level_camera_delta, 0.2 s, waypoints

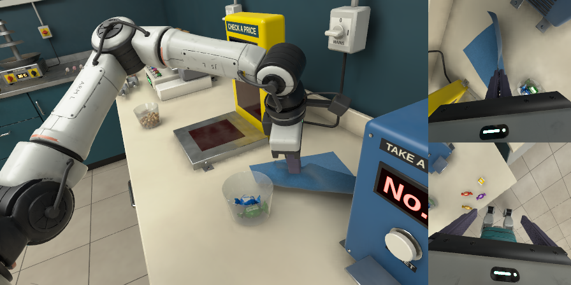R -90 135 -52, 0 100 0, -40 0 -92, 128. L 123 373 462, 16 95 28, -32 32 -89, 3. Camera 457, -8 52 85, 99 15 0

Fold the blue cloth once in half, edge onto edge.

R500500500 L489485499493478497502
